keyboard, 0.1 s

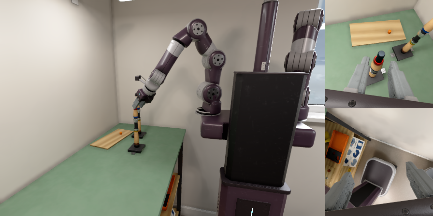R 659 216 996, -30 90 32, 93 20 32, 94. L -136 227 927, -51 73 45, 67 0 75, 35. Base. Camera 504, 0 25 97, 100 0 0

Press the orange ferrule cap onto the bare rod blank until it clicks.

L> a13 r7 w14
